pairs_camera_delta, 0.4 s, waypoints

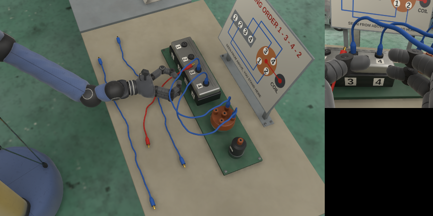R 67 -112 1357, 97 -17 20, 25 79 -56, 26, tips 0 -25 159, 15 23 160, -15 23 160. Base. Camera 1251, -1 -52 -85

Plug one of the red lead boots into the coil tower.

position x=-51 y=+9 z=-21 rotation rx=-14.5 ry=-14.2 rz=-5.5 grip=-1 thumb thumb_x=+0 thumb_y=+0 thumb_z=+0 index index_x=+0 index_y=+0 index_z=+0 middle middle_x=+0 middle_y=+0 middle_z=+0 | base forward=+0 left=+0 turn_left=+0.0
